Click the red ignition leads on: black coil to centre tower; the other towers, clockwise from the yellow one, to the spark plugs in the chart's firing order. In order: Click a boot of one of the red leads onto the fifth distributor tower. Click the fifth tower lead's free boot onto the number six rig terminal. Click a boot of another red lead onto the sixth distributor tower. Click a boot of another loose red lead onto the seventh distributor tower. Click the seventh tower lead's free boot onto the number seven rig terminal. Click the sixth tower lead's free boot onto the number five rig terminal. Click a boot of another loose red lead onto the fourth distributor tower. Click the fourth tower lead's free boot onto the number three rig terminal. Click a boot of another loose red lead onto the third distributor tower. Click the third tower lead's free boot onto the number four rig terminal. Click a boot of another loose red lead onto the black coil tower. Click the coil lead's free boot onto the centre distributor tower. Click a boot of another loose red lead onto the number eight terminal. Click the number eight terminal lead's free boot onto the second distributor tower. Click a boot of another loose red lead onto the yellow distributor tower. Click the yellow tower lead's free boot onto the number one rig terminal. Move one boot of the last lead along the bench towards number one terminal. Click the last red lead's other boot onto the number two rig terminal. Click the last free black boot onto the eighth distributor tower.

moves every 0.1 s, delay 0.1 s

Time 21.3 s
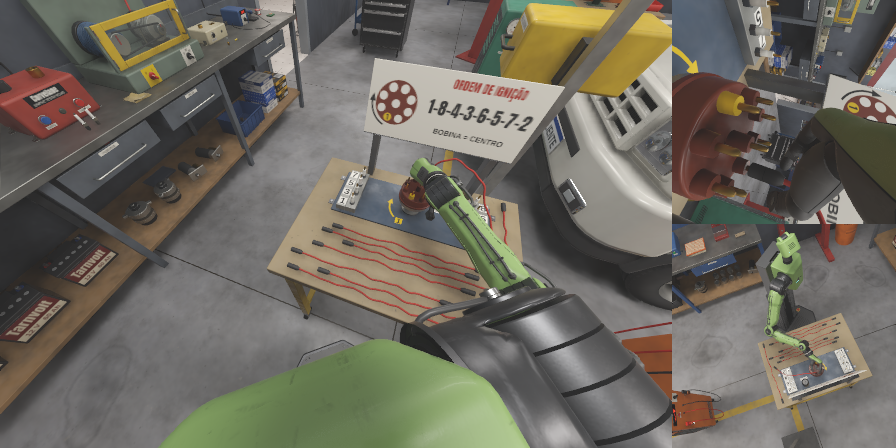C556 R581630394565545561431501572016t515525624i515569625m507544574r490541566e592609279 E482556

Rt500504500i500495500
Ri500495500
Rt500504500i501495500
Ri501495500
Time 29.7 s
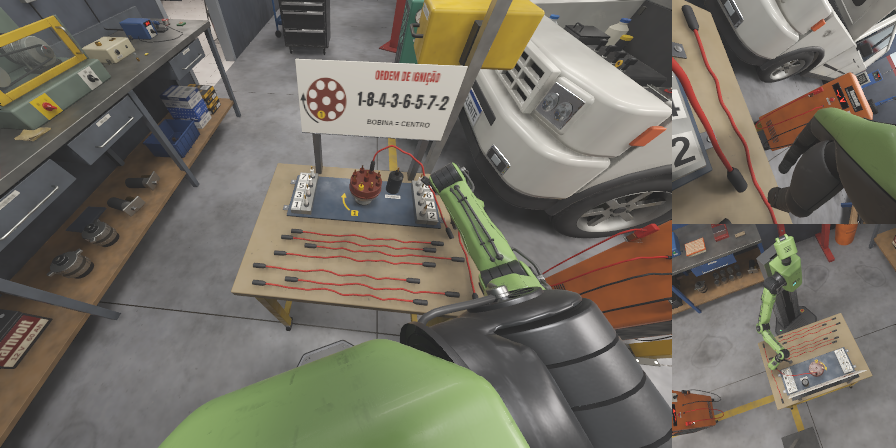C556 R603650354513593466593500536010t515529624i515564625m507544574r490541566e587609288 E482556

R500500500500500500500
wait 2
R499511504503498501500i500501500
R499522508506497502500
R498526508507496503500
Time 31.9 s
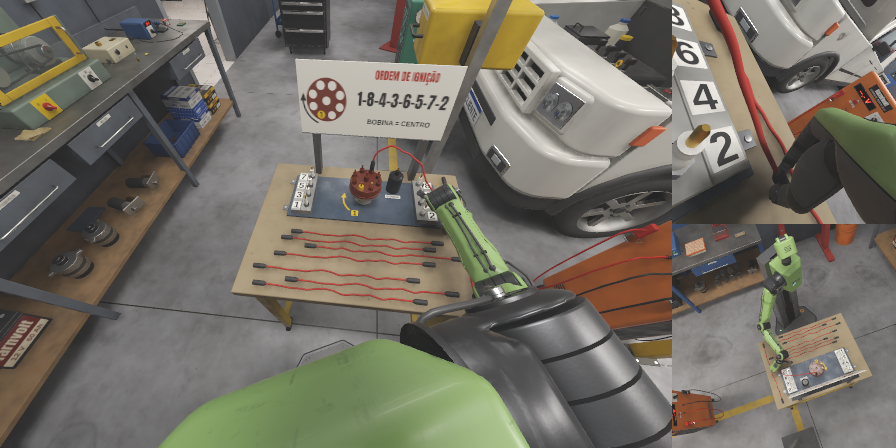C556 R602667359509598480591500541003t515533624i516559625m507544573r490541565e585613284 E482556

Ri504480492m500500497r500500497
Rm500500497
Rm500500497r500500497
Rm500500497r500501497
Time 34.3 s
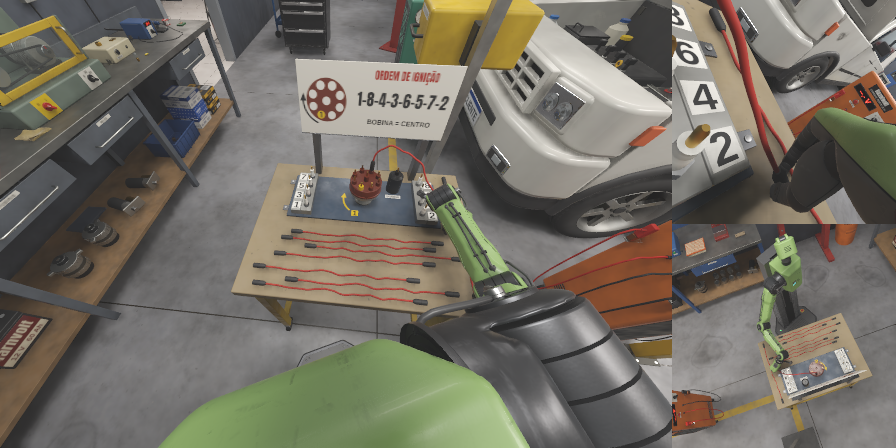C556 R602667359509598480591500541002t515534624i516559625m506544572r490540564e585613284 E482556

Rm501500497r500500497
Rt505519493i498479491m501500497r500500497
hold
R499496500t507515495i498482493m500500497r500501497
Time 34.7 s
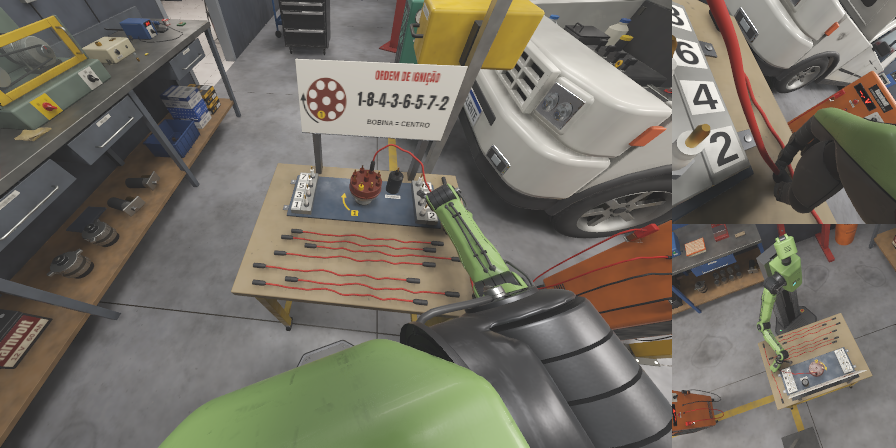C556 R602667359509598480591500541000t512537623i520559625m507544568r490540560e585613284 E482556

R499487500501500498500t506510497i501488496m500500497
R496478500502499498500t503511497m500500497r500501498
R488475502504497499500t501512496r500501499
R478476504506495501500t499513496i502488496m500501498r500501499
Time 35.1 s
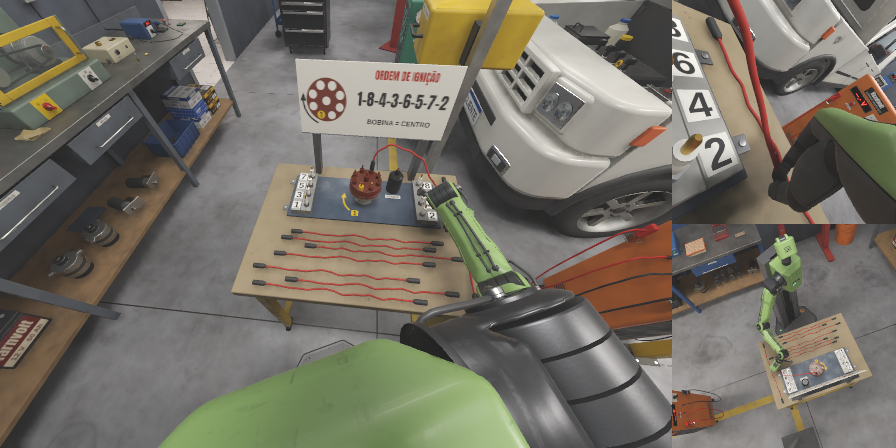C556 R601662359511598481591498542002t517534624i516560625m507544564r490541557e587612283 E482556

R469481505508494503500i502487496r500501499
R463486505509493505500t499514495i502486495
R459488504510493507500t500514495
R457487504511492508500
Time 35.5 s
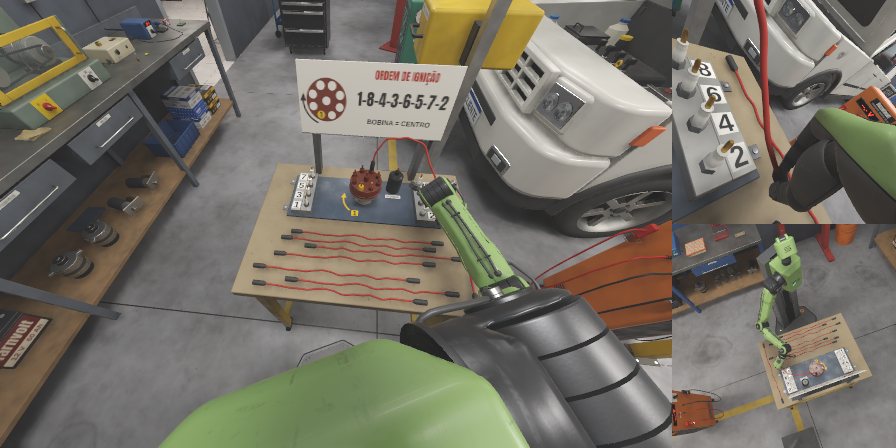C556 R590654361509599493587496549003t516535624i516560625m507545563r490543556e587613281 E482556

R458487502511493508500t500515495i502485494
R461487500510493508500i503484494
R466487498509494507500
R473489498507496506500t500516494i503484494
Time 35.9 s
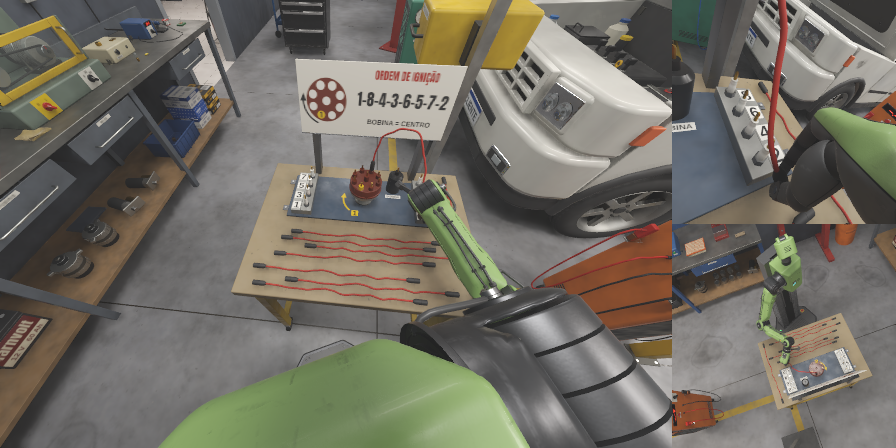C556 R572648363498600509582497557002t516535624i516559625m507545562r490543556e584616277 E482556

R484495499504498504500i503483494
R494499500t500517494i503483493
hold
Ri502482493
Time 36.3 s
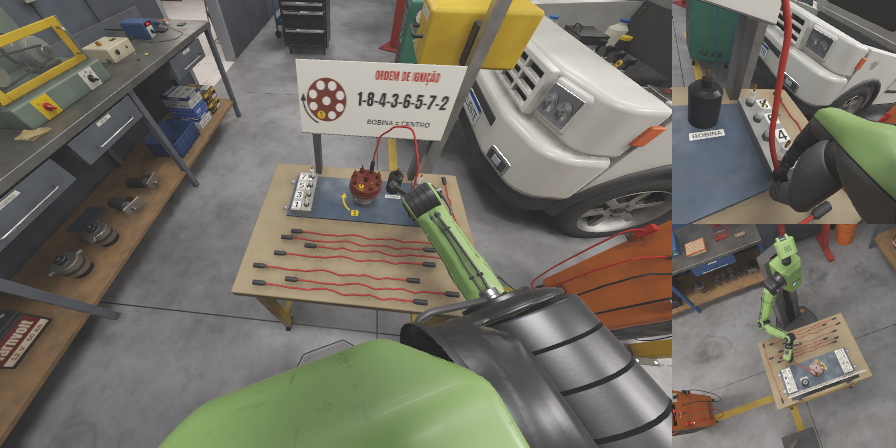C556 R565645362492598516580497560002t516535624i517560625m507545562r490543556e583618275 E482556

Rt500518494
Rt500518493i502481492 B500500497
Rt501519493 B500500486
B500500469
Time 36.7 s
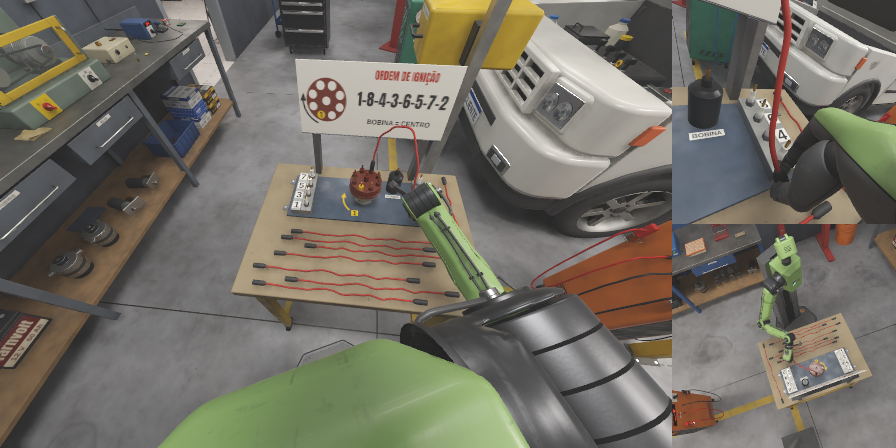C556 R565645362492598516580497560002t515535624i516559625m507545562r490543556e583618275 E482556

Rt502520493i504480492 B500500451
R502500499t501520492 B500500440
Rt501521492i504479491 B500500437
B500500443
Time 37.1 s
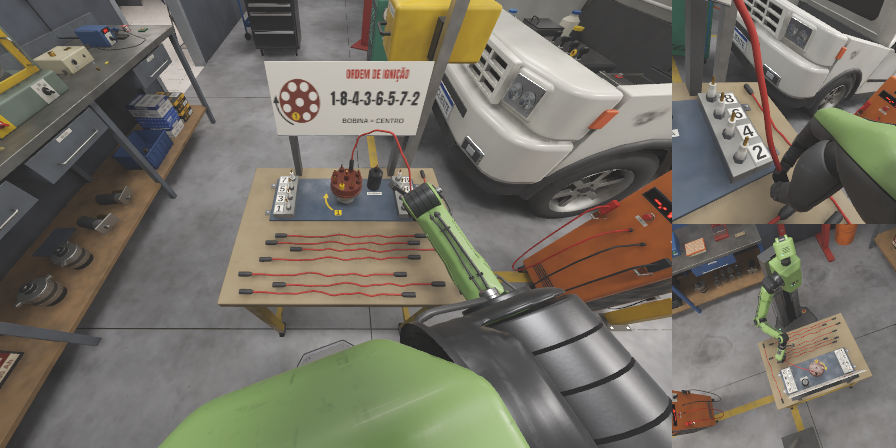C556 R565645362492598515580497560002t515535624i518559625m507545562r490543556e583618275 E482556

B500500455
Rt505520492 B500500474
R499499500
R498499501t508520492
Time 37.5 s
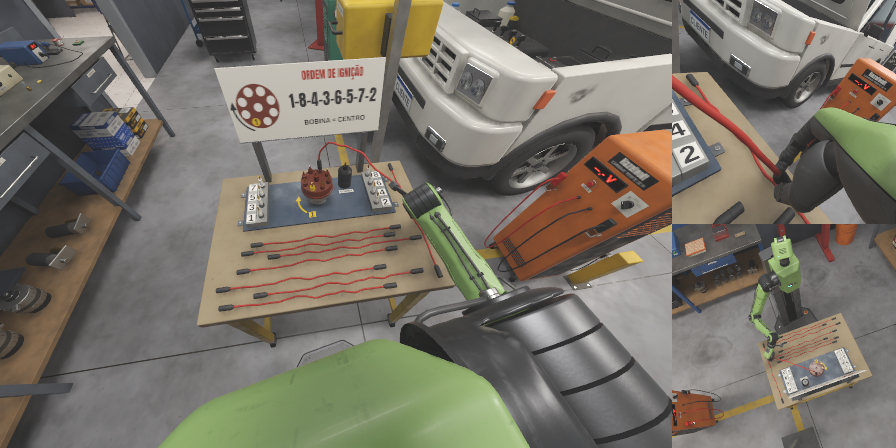C556 R565645362492598516580497560001t511536623i520559625m507545562r490543556e583618275 E482556

hold
hold
hold
Rt507520493
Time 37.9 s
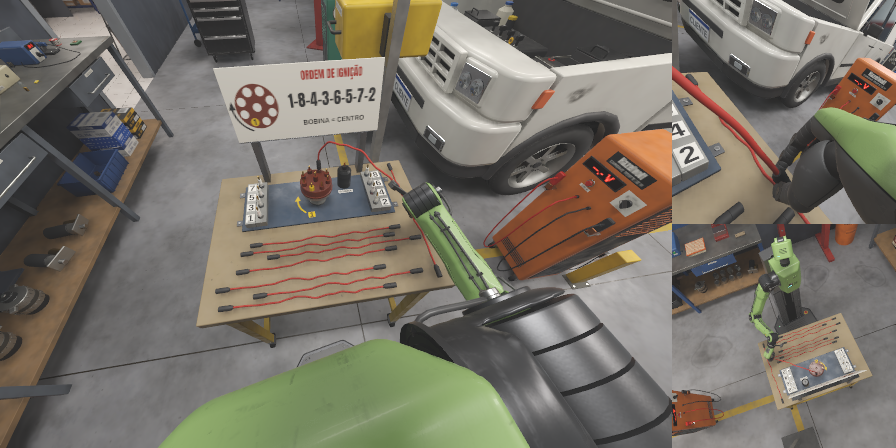C556 R565645362492598515580497560001t513536623i520559625m507545562r490543556e583618276 E482556

hold
Rt508520492
hold
hold
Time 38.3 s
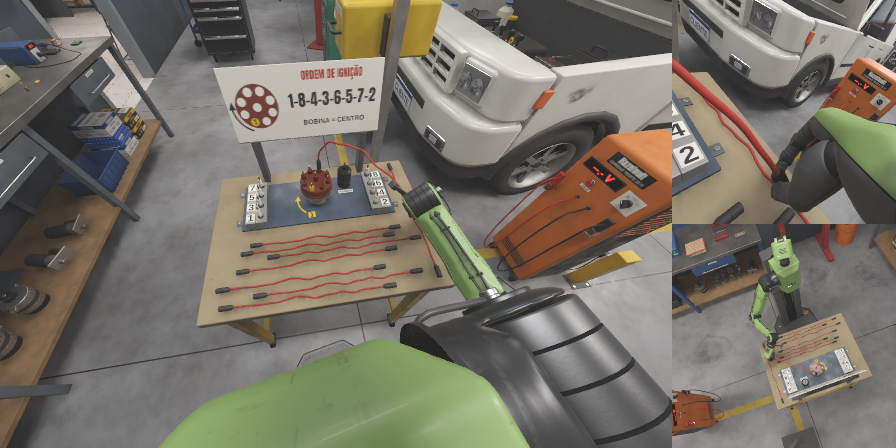C556 R565645362492598515580497560002t515535624i520559625m507545562r490543556e583618276 E482556

R492499518505500505500
R483497538510500510500
R475495550513500513500
R472493553515500514500
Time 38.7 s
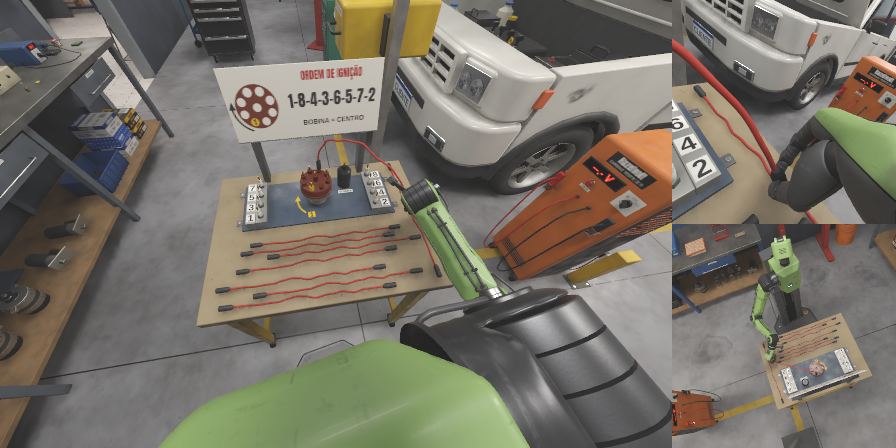C555 R563645368488597520580498560002t517535624i520559625m507545562r490543556e579619279 E482556

R471491552515500515500
R471488550515500515500
R471487547514500515500
R471487544513500514500
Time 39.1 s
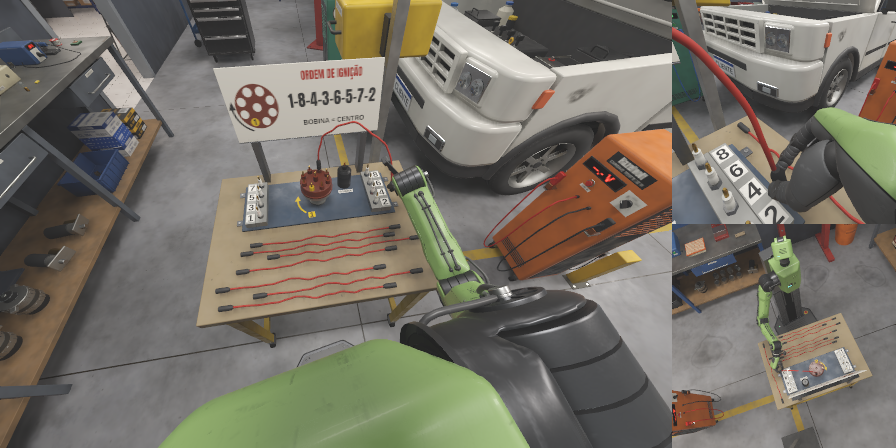C556 R549641392467585541580502560002t518535624i520559625m507545562r490543556e568620289 E482556

R473493538509500512500
R476499531506501510500
R483507520502501508500
R490511510499501505500
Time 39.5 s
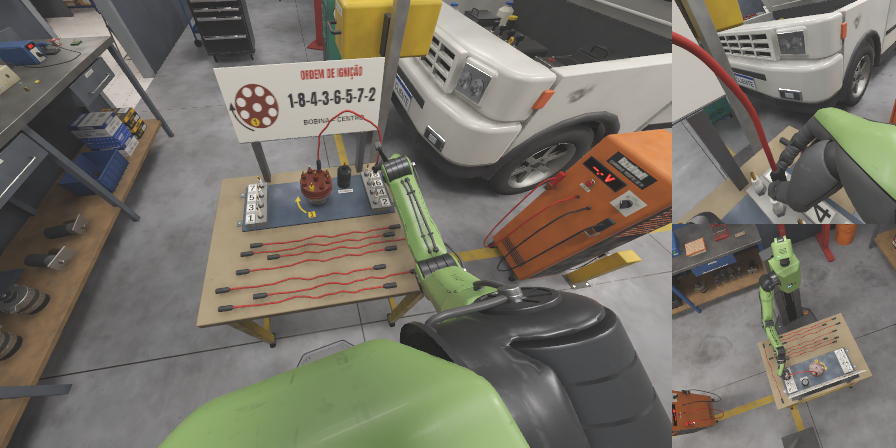C556 R538637409453572551579508560002t518535624i520559625m507545562r490543556e557618298 E482556

R496509504
R499503501499500500500
hold
hold
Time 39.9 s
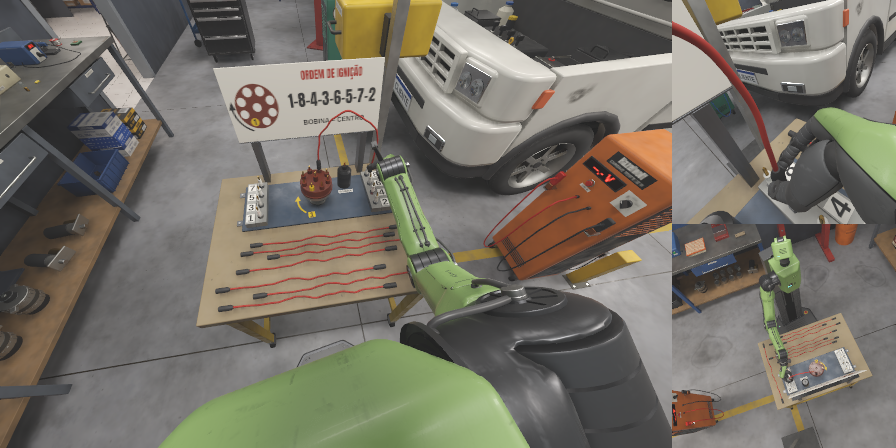C556 R535641412451571551580512559002t518535624i520559625m507545562r490543556e554617300 E482556

R501502501
R503503501
R504504502500501500500
R504504501
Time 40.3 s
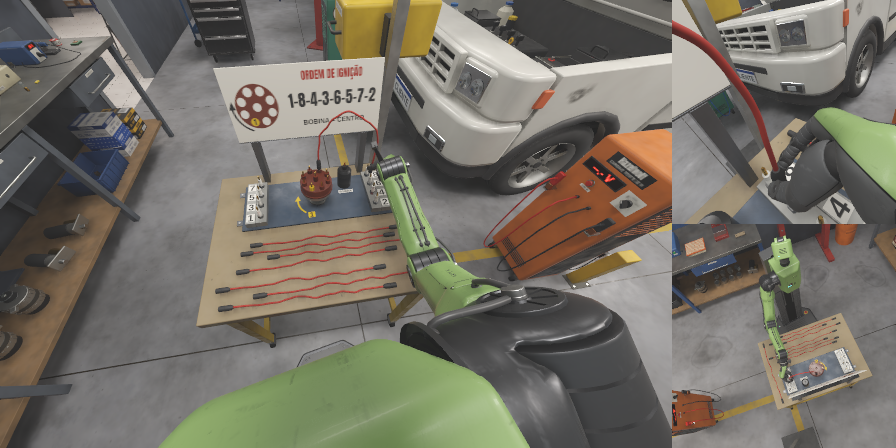C556 R535641412451571551580512559002t518535624i520559625m507545562r490543556e554617301 E482556

R502503501
R501503500
R500503500
R500504500
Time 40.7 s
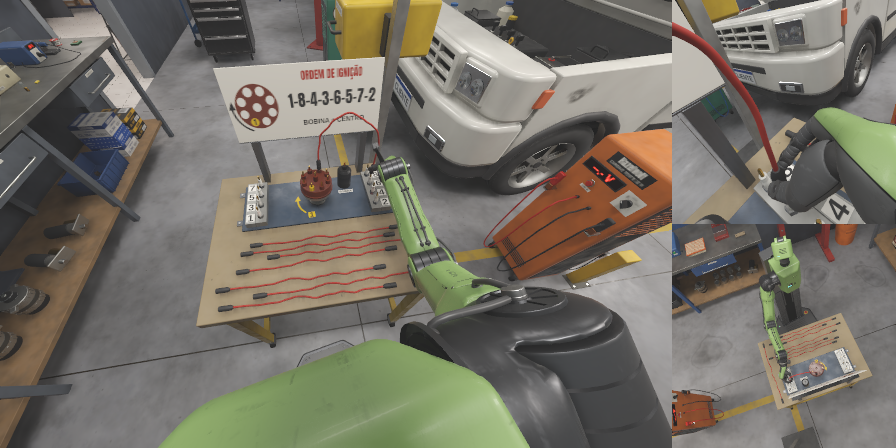C556 R536643413451571551580512559002t518535624i520559625m507545562r490543556e554617301 E482556

R499504500500499500500
R499503500500499499500
hold
R500501500
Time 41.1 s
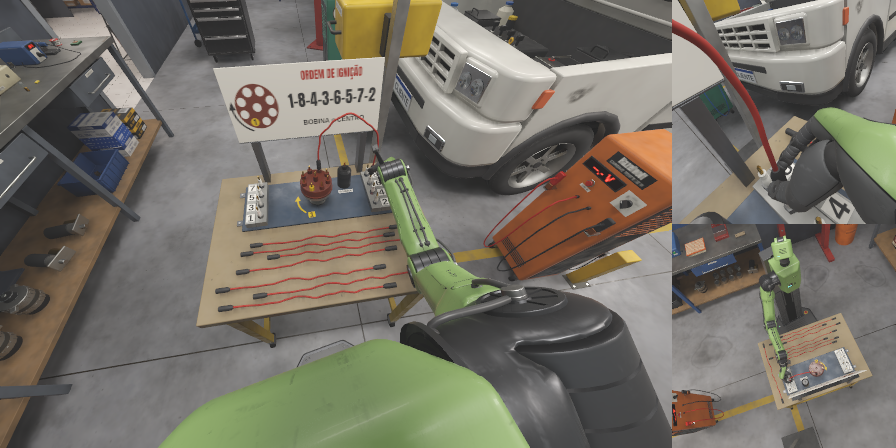C556 R536644413451571551580512559002t518535624i520559625m507545562r490543556e554617301 E482556

hold
hold
hold
hold
R499504500501497498500t504526489i501475488
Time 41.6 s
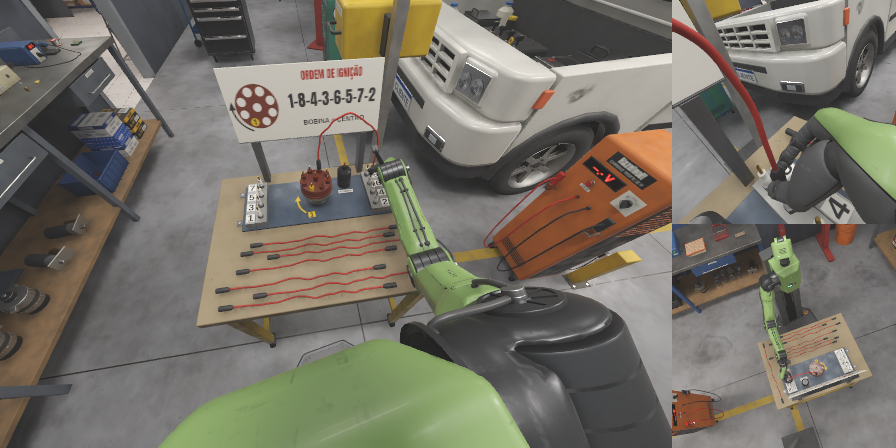C556 R536645413451571551579512560002t518535624i520559625m507545562r490543556e554617301 E482556

R499507499501495496500t504527488i501473487
R499511499501495495500i502474487
R498514498500495496500i505475488
R498515498499497497500t502527488
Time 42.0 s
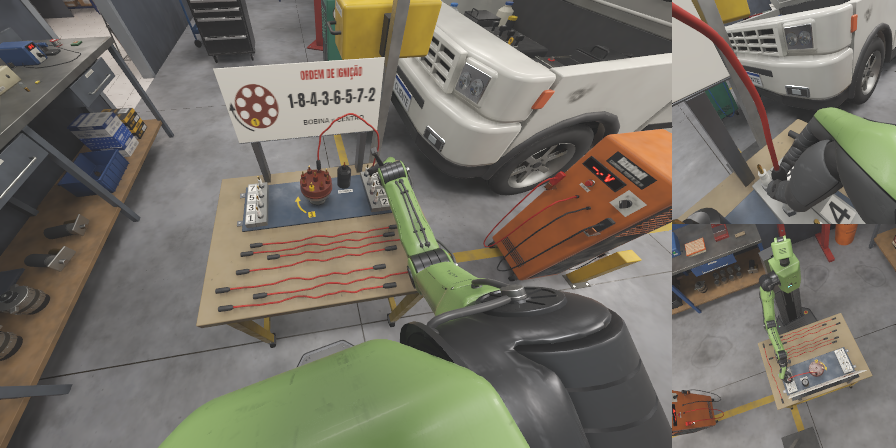C555 R536645413452572550577507564002t520535624i517559625m507545562r490543556e554617300 E482556

R498512498
hold
R498512498498500500500t500527488
hold
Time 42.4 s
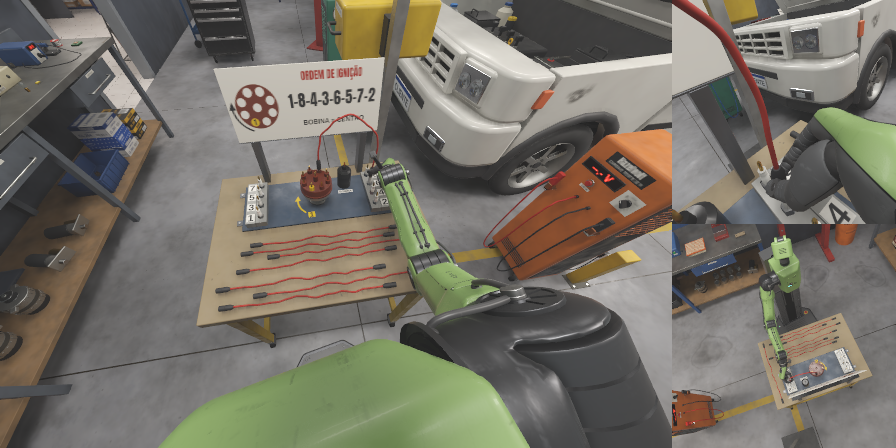C555 R536647413452573550575504566001t521535624i516559624m507545562r490543556e554618300 E482556

Rt499526488
hold
Rt498526488i505474488
R499510498t498516494i503484494
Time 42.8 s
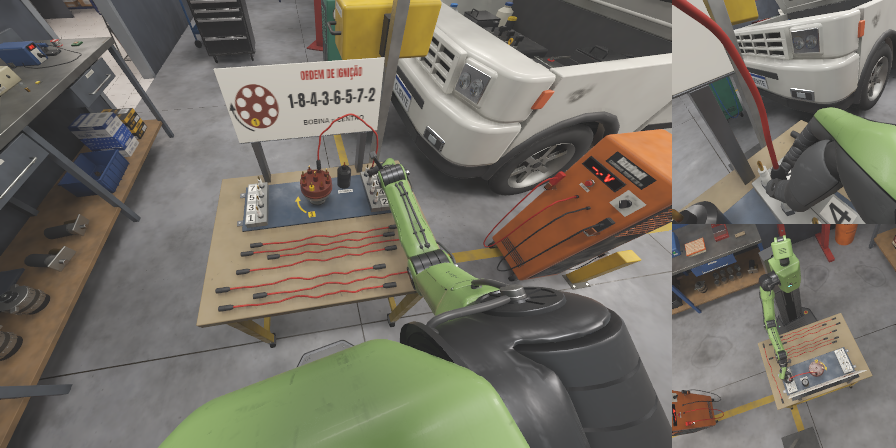C555 R536647414452572550575504566001t520536624i516559624m507545562r490543556e554618300 E482556

R499506499t500503499i501497499
R499503500t500499500i499501500
R499502500t500498500i499502500
R500497500499501500500t500498500
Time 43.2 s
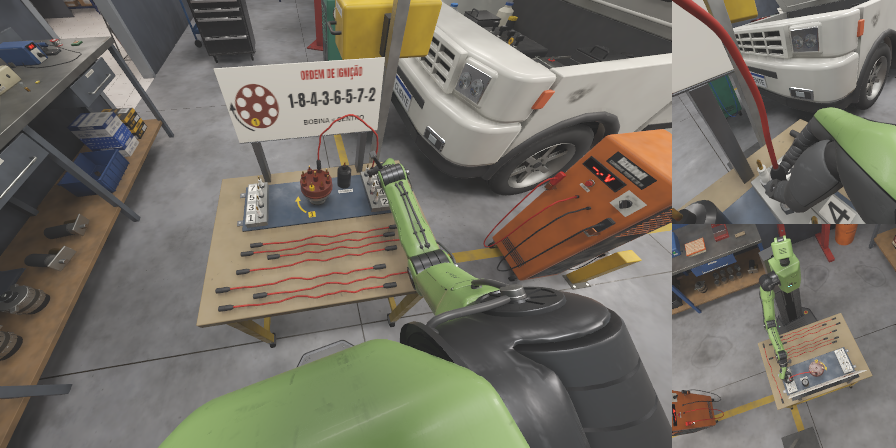C556 R536647413453573549575505566004t521534624i516561625m507545562r490543556e554618300 E482556

R500488500t500499500
R500483500
R499489500500501500500
hold
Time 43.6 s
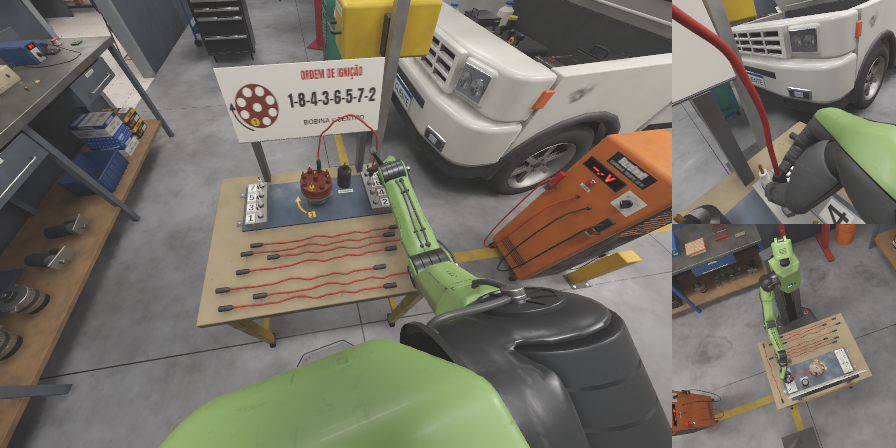C556 R536643413453574549576505565006t521532624i515562625m507545562r490543556e554617300 E482556

Rt498498500m500500502r500499502
Rt497498500i500501500m500497504r500499505
Rt496493500i500506500m499500505r500499506
Rm500498506r500499506
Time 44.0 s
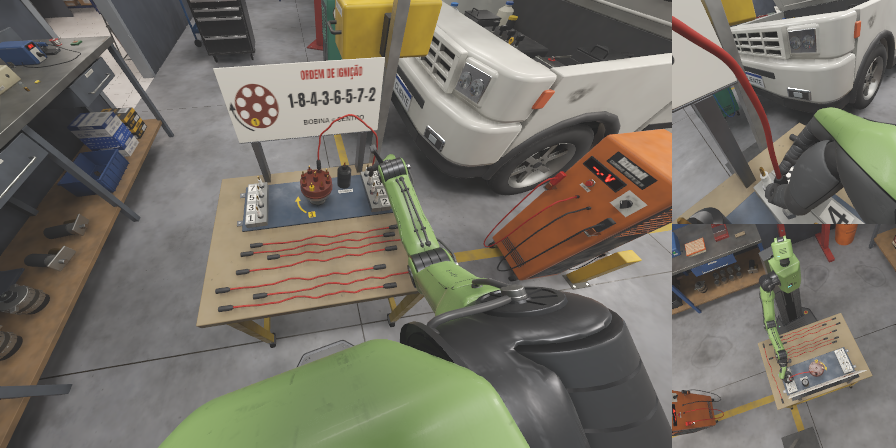C556 R536643413453574549576505565007t519531624i515562625m507544564r490542558e554617300 E482556

Rt498495501i500505501m500500507r500499505
Rr500499504
Rt499499500m499501503
Rt499500500m499501502
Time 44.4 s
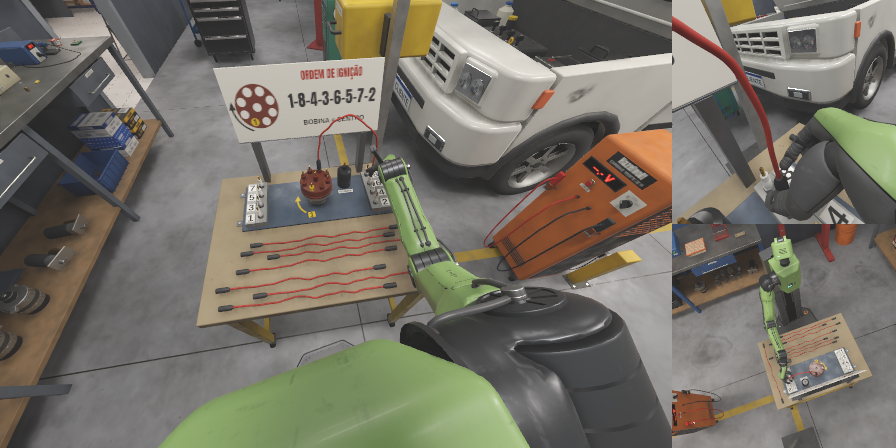C556 R536643413453574549576505565016t516524625i516569626m507543572r490540565e554617300 E482556

hold
Rm500500501
hold
Rt500507500i500494500
Rt500506500
Rt500506500i500494500
Rt500505500i500494500
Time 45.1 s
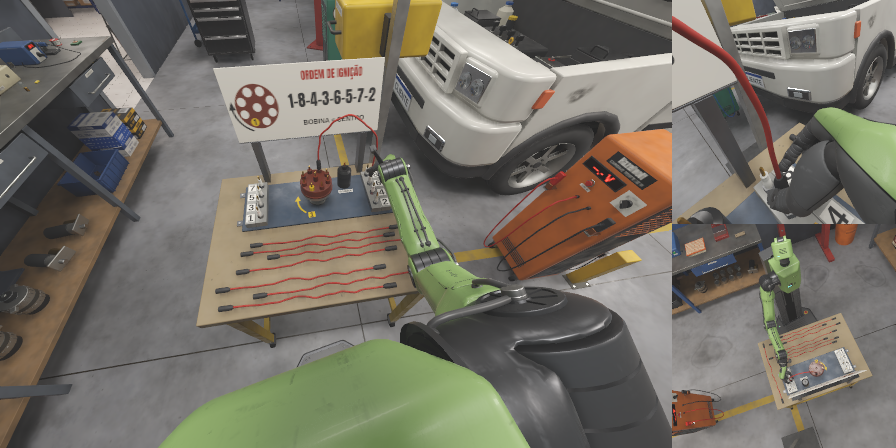C556 R536643413453574549576505565010t515529625i516565626m506543574r490540566e554617300 E482556

Rt500505500
Rt500509497i501489497m500500499r500500499
Rt502520492i504479491m500500497r500500497
R500500500t503531485i506468483
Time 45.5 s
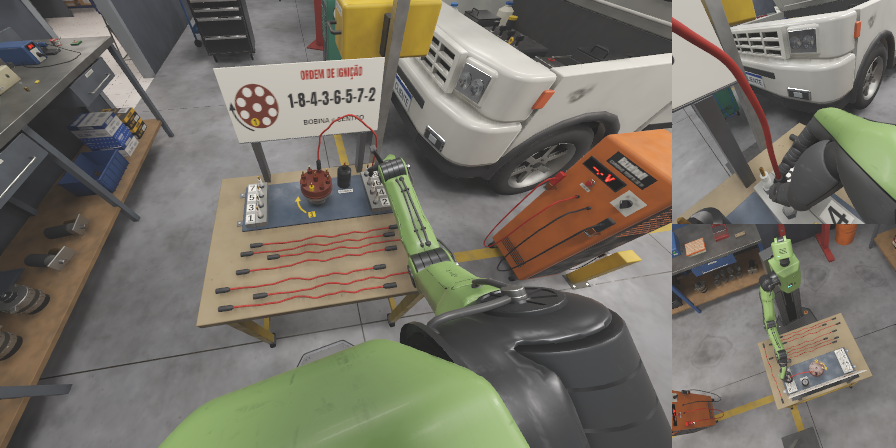C556 R536643413453574549576505565002t515534624i516560626m506543574r490540566e554617300 E482556

R500500500t504532485i506468483m500500497r500500497
R500503500t504532484i505468482m500500497r500500497
R500507499500499500500t505533483i506467481m500500497
R499511498t506537480i508463478m500500497r500500497
